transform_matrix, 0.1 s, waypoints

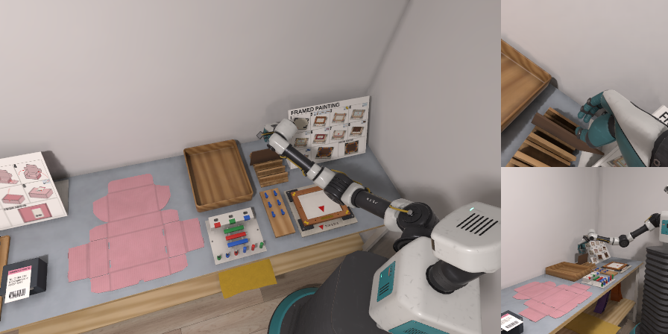R 566 -577 150, 0 0 -100, 60 -80 0, 15, tips 15 32 124, 24 62 125, 6 62 125, -10 40 66, -21 39 59. Base. Camera 385 362 1292, 15 -55 -82, -94 -34 6
matrix: 0.799 0.601 0.002 0.566 0.601 -0.799 0.001 -0.577 0.002 0.000 -1.000 0.150; gripper: 0.015; thumb: 0.015 0.032 0.124; index: 0.024 0.062 0.125; middle: 0.006 0.062 0.125; ring: -0.010 0.040 0.066; little: -0.021 0.039 0.059
base: 0.000 0.000 0.000

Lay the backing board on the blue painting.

matrix: 0.803 0.596 0.007 0.557 0.596 -0.803 -0.010 -0.565 -0.001 0.012 -1.000 0.149; index: 0.024 0.062 0.126; middle: 0.006 0.062 0.126
base: 0.000 0.000 0.001
